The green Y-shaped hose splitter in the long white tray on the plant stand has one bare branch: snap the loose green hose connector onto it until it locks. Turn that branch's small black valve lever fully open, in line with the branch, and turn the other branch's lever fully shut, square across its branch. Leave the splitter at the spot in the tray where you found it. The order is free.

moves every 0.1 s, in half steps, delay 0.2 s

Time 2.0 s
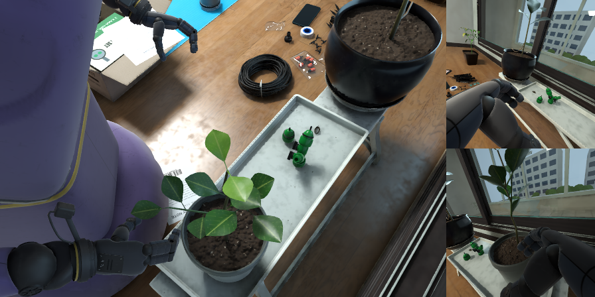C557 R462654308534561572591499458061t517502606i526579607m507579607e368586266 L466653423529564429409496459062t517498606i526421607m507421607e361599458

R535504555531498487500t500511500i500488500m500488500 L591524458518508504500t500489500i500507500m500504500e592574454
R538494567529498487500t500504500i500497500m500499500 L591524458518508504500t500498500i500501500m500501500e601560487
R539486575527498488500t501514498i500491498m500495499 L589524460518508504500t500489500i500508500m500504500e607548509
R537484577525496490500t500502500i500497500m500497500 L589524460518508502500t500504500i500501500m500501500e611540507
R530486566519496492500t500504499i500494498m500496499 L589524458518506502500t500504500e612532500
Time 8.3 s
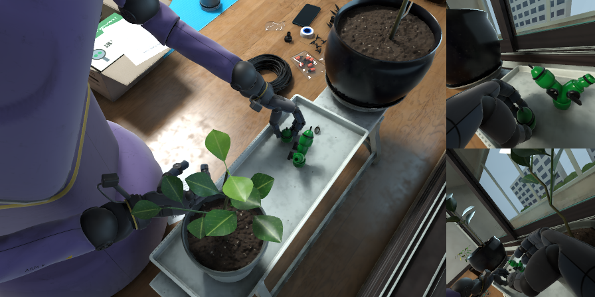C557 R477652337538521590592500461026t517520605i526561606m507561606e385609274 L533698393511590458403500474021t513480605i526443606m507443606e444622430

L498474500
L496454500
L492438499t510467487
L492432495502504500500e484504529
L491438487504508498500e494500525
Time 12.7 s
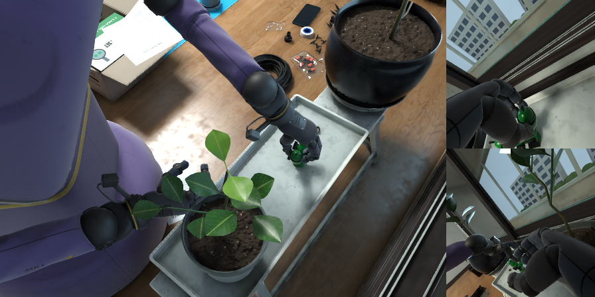C557 R477652337538521590592500461026t517520605i526561606m507561606e385609274 L535679364504600501405503531022t517481606i526443606m507443606e462612423

L498502500e510492495
Le510492495
L498500498502500500500
L496502496506500497500e507494489
L496504496510500495500e509492485
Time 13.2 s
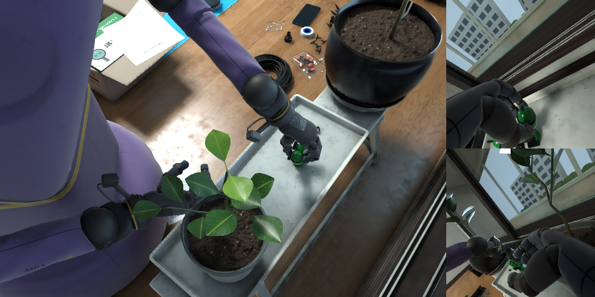C557 R477652337538521590592500461026t517520605i526561606m507561606e385609274 L535681364504600501405503531022t517481606i526443606m507443606e464610424

L496504498513500493500
L496504500519500488500e506490475
L496508500521498488500
L500510502519498490500e505490467
L498512504517500490500e501494470
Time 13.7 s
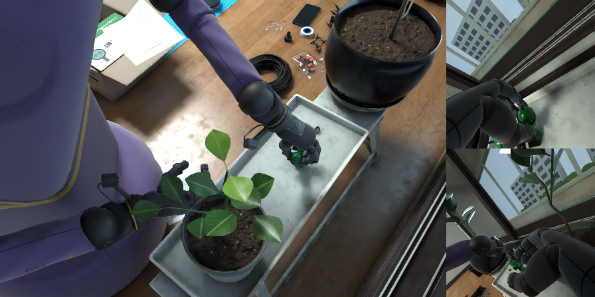C557 R477652337538521590592500461026t517520605i526561606m507561606e385609274 L534681363509599511405505532022t517481606i526443606m507443606e465609421

L501512510515500493500
L498504502509500493500
L498504504
L499508506500500500500
L501508506496500502500
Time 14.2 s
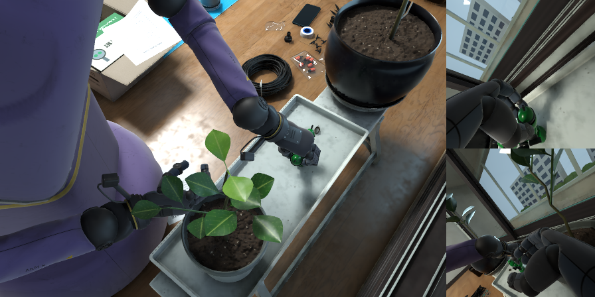C557 R477652337538521590592500461026t517520605i526561606m507561606e385609274 L535683363516596524406507532022t517481606i526443606m507443606e466607414

L501510508496500504500
Li500521491
hold
hold
L499504508492500505500
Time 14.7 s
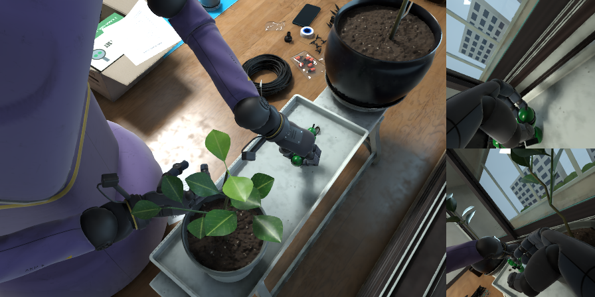C557 R477652337538521590592500461026t517520605i526561606m507561606e385609274 L535684364515596522406507533022t517481606i526443606m507443606e466607414

L501502510485500509500
L501502512481498512500e514494527
L501502512481498512500e516492525
L501504514481500512500
L499506512483500510500
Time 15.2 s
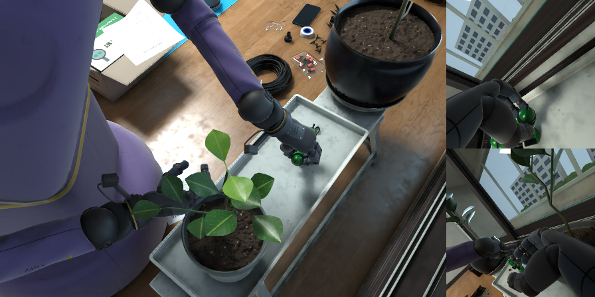C557 R477652337538521590592500461026t517520605i526561606m507561606e385609274 L536684364510599513405506532022t517481606i526443606m507443606e467607418

L501506510487500507500
L499508508491500507500
L499510508494498504500
L499510508496498502500
L497510508498500502500
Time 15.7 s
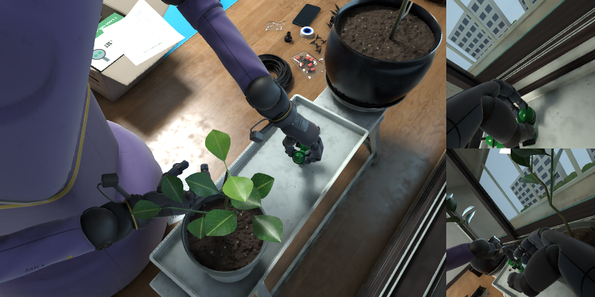C557 R477652337538521590592500461026t517520605i526561606m507561606e385609274 L537684365503600499405503531023t518481606i526443606m507443606e469606424

L497508508
hold
hold
L498502504506500496500t506466486
L500496502509502491500
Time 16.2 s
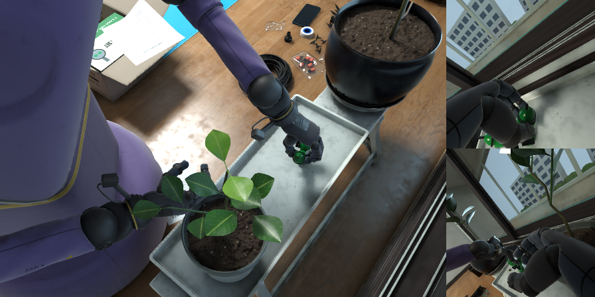C557 R477652337538521590592500461026t517520605i526561606m507561606e385609274 L537685366502600497405503531023t518481606i526443606m507443606e469606424

L496496502507502493500
L493494507
L485494513502500498500
L478494520
L474496522
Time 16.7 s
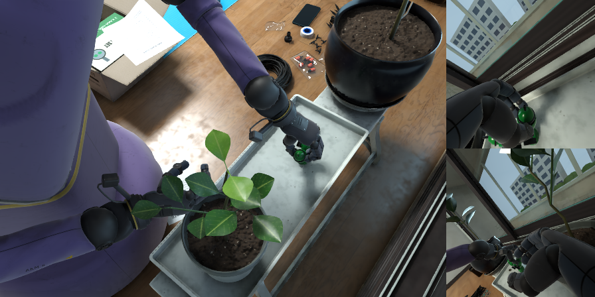C557 R477652337538521590592500461026t517520605i526561606m507561606e385609274 L537684367506600502405505532022t517481605i526443606m507443606e468607425

L476498522
L483502515
L489502509
hold
hold
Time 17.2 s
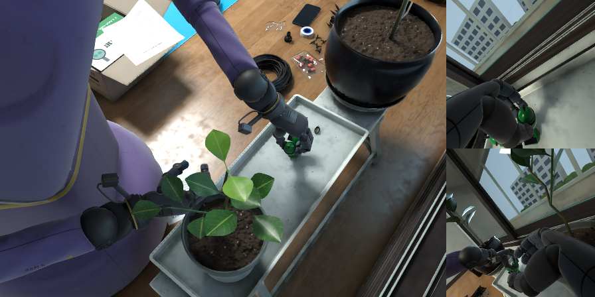C557 R477652337538521590592500461026t517520605i526561606m507561606e385609274 L532684372507600502405506532022t516481605i526443606m507443606e465610434

L498500500
hold
Lt506475492i500516494m500510496
Lt502491498i500505498m500503499
L498498500t500501500i500499500m500499500
Lt500503500i500497500m500497500
Lt500505500i500495500m500495500
Lt501512500i500485500m500487500
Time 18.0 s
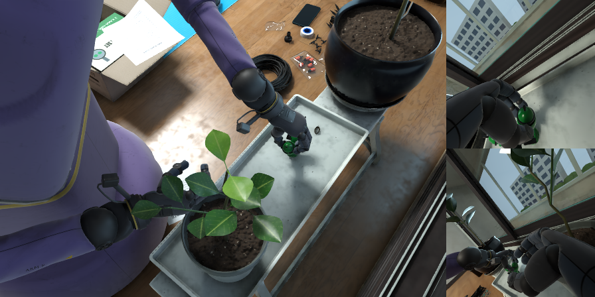C557 R477652337538521590592500461026t517520605i526561606m507561606e385609274 L531684373507600502405506532026t516483606i526442607m507442607e465610435

Li500485500
Lt501506500i500490500
Li500497500
Lt500499500
Lt500499500
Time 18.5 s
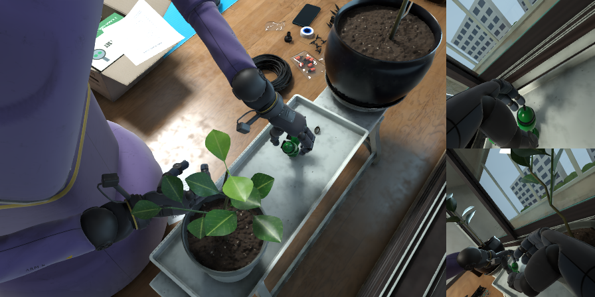C557 R477652337538521590592500461026t517520605i526561606m507561606e385609274 L531684373507600502405506532049t517493606i526428607m507428607e465610435

Lt500499500
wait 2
R502498500t500504500i500495500m500495500
R513500507496500502500 L498496498
R526502518490500503500 L498494498
R549506532482502504500t500503500i500497500m500497500 L496492496
R568510542474502506500i500498500m500498500 L496490496
R578510550468502507500t500505499i500495498m500498499 L500492502498504502500
R581510553466502507500t500501500i500499500m500499500 L507496513495508506500
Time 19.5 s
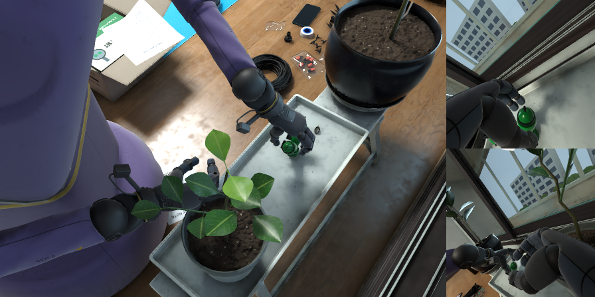C557 R483654341538528588592499460017t517524605i526556606m507556606e387613279 L531683372507600502405506532049t517492606i526428607m507428607e465610435

R579514552469502509500t500507498i500494498m500497499 L514496527489512509500
R576520546471502509500t500499501i500501501m500501501 L519496537485514511500
R568526538474502506500t500507499i500495499m500498500e566524571 L523498540485516513500
R557530529478502506500t500497501i500502501m500502501e564518547 L521500538485514513500
R544530520482502504500e557512531 L519502533487512509500
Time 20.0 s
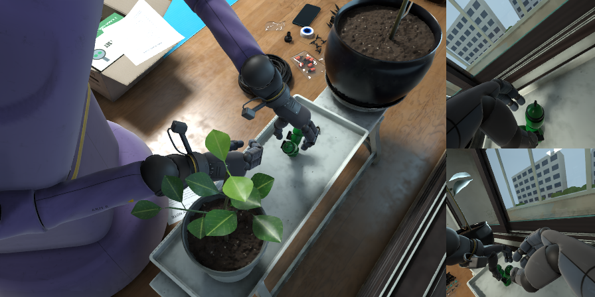C557 R505659355537554576591494460008t517529604i526552606m507552606e399623303 L533683377501600494408503540049t517492606i526428607m507428607e468606441

R535526515484502503500e548508524 L514502527491510507500e517484490
R531524513486502503500e546506520 L512502521493508507500e509494485
R535526513486502503500e552506520 L508502519493506507500
R540532517484502503500e560504519 L507500515494506504500
R537528515486500503500e558502519 L501496508494504503500
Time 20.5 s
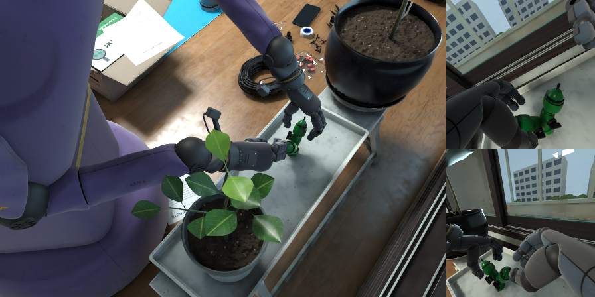C557 R516667360535567565591491460012t517526605i526554606m507554606e413626312 L539684385492598485413500549049t517492606i526428607m507428607e473600442

R527520510490500503500e546502516
R514510505494502501500e529500510
R504504502496500500500e516500505 L494494501
hold
R500498498500500500500
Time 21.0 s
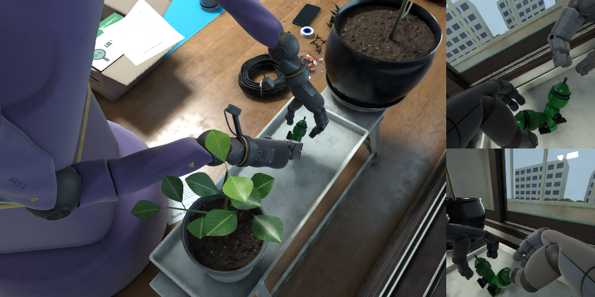C557 R525675364534575557591489460012t517526605i526554606m507554606e424627316 L541685388488597480414500552049t517492606i526428607m507428607e473601440

hold
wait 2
L494490499
hold
L494492499
hold
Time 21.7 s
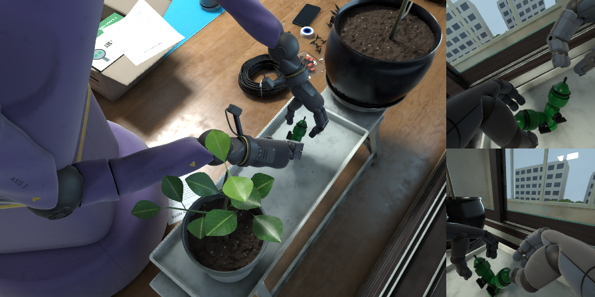C557 R526675364534576556591489460012t517526605i526554606m507554606e424627316 L540685388488597480414500552049t517492606i526428607m507428607e473601441

hold
R498500498 L492498497t500496500i500504500m500504500
R498504498e511502493 L490502497t501491500i500506500m500503500
R498510498e515502489 L490504495t500496500i500503500m500503500
R498512498502498500500 L492504497502498500500t500490499i500507499m500504499
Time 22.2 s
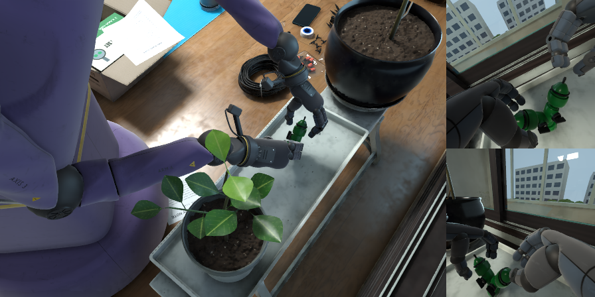C557 R525675364534576556591489460012t517526605i526554606m507554606e424627316 L540685387488597480414500552046t517491606i526429607m507429607e473601441

R498510498 Lt500497500i500505500m500505500
R500506498e514500495 Lt500497500i500505500m500505500
R500502498e514500495 Lt500498500i500505500m500505500
Lt500497500i500505500m500505500
Lt500497500i500505500m500505500
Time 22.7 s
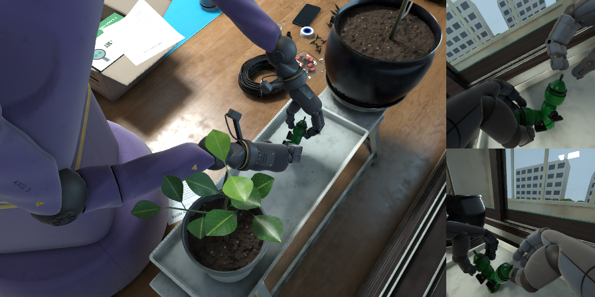C557 R525678363533575557591489461012t517526605i526554606m507554606e426627313 L540687387488597481414500551031t517483605i526436607m507436607e473602439

Lt500501500i500499500m500505500
Lt500492498i500505498m500503499
Lt502479495i500513495m500507498
Lt503468489i500520491m500511496
Lt503468488i500521491m500511496
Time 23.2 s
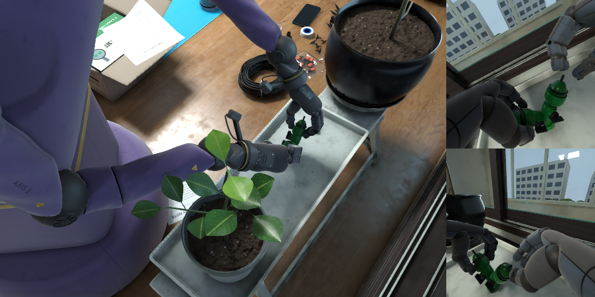C557 R525679363533575557591489461012t517526605i526554606m507554606e426627313 L540687387488597481414500551028t517483605i526440607m507440607e473602439

Lt504468488i500522490m500513496
hold
hold
R496496502500502500500 Li500522490
R490496505500508500500 L494494499
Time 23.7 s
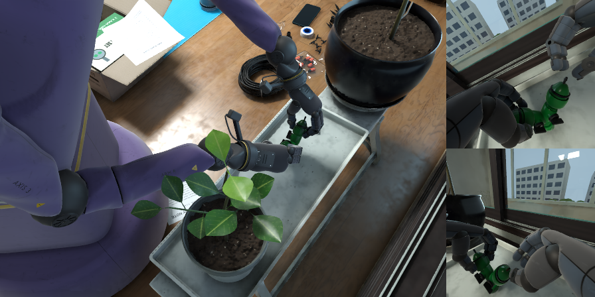C557 R525679363533575557591489461012t517526605i526554606m507554606e426627313 L539687387488597481414500551023t515480605i526441606m507441606e473602439

R490498505500510500500e492496527 Lt505472490i500520492m500511497
R496502504e507498509 Lt505478493i500516494m500509497
R503506506e516500505
R505508508i500499500m500499500e521500506 Lt505477493
R505510510t500504500i500495500m500495500e521500508
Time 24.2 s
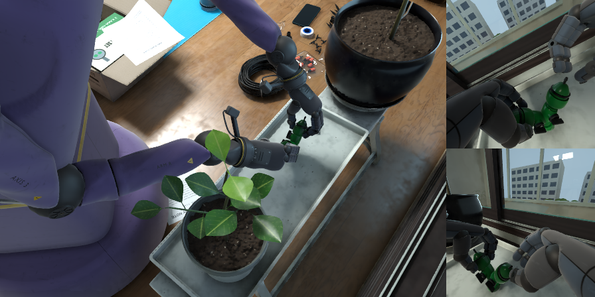C557 R524679364536575555590489457012t517526605i526554606m507554606e424627316 L539687387488597481414500551024t516480605i526441606m507441606e473602439

R505508508e521498508
R504506506i500495500m500495500e518498504
R502504504t500503500i500495500m500495500e518498502
R502506504t500501500i500495500m500495500e518500502
R502506504i500499500m500500499e518500502 L494494497
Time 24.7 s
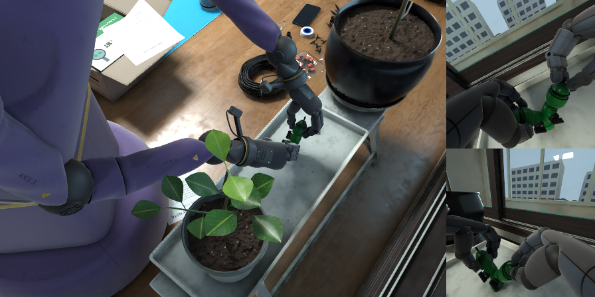C557 R526682367536575555590489457004t517529605i526549607m507549607e428627317 L539687387488597481414500551024t516480605i526441606m507441606e473602439

R503510506t501506498i500498498m500499499e518500504
R503512508e521498506 L491496493t505474491i500518493m500510497
R503512510e521496508 L489496491t506471489i500520491m500511496
R501514510500498500500i500496499e523496510 Lt506468487i500522490m500512496
R501516512e523496510 L489496487
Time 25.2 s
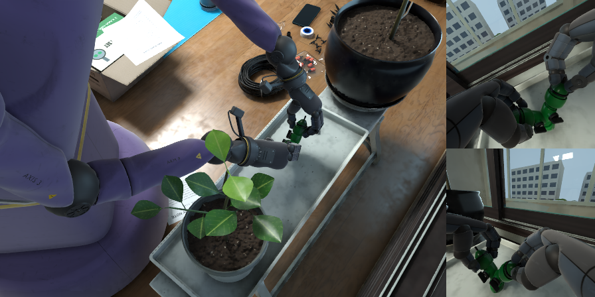C557 R527683367536575555589489456003t516530605i526549606m507549606e430627316 L540687387489598481414500551024t515480605i526441606m507441606e473602439

R503518512e525496512 L489498485t507468488
R503518514e525496512
R503520514498500502500e527496514 L487498483
Re523496512
R501514510
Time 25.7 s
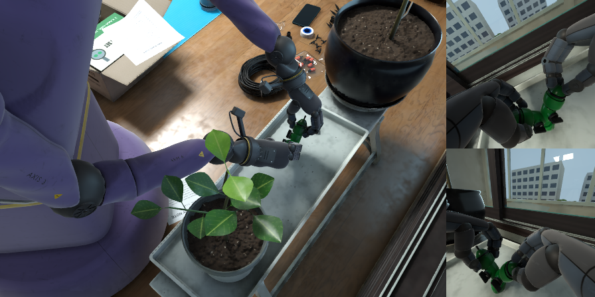C557 R528684369536575555589488457004t514530604i526550607m507550607e433627316 L539687388489598481414500550023t515480605i526441606m507441606e473602439

hold
hold
R499508506t502503500i500497499m500498500 L489496487t509468487
R498506504t501501500i500499500m500499500e514500497 L489494491
R498502500t500499500i500501500m500501500e517500490 L492494495
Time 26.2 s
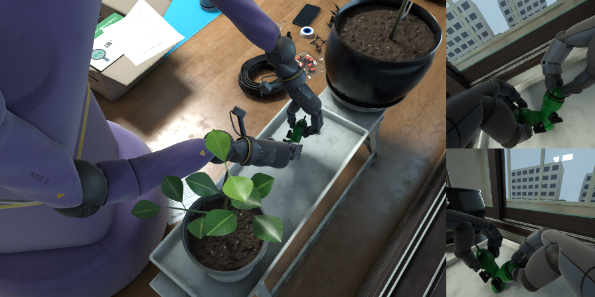C557 R528685369537575555589488457004t514530604i526549607m507549607e434626316 L539687388489598481414500550023t514480605i526441606m507441606e473602439

R498498498t500496500i500504500m500504500e515500489 L494492497
R498496498t500494500i500507500m500507500e513498493
Rt502481500i500520499m500517499e513498493
Rt502484501i500519499m500517499
R500498498t502489501i500512500m500512500e516498497
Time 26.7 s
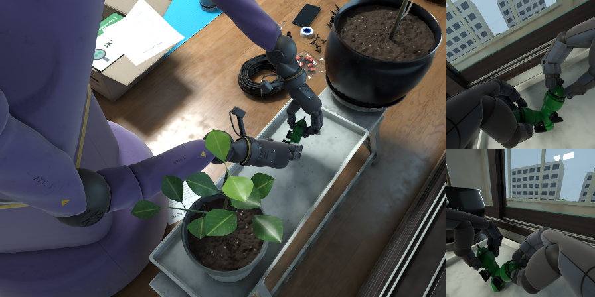C557 R527685368536576555590489457014t514525604i526555607m507555607e435627312 L539687387488597481414500551023t516480605i526441606m507441606e473602440

R500500500i500503500m500503500e516498499
R500502502t501500500e512498505
R500502502e512496505
R500502504e516496503
R502504504e520496504
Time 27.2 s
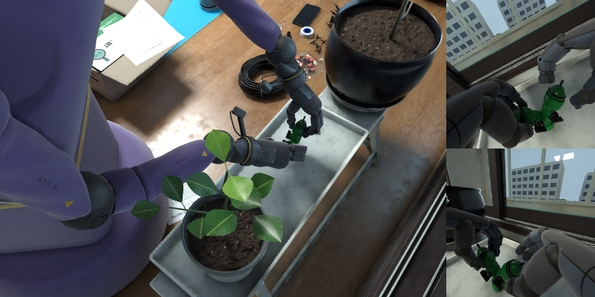C557 R528685369536576555590489457041t516512605i526568607m507568607e437627311 L539687387488597481414500551023t517480605i526441606m507441606e473602440

R503508506e523496508
R505510508500500498500e525494512
R505510508e525492514
R503508508e523492512
R503506506t500505500i500495500m500495500e523494510
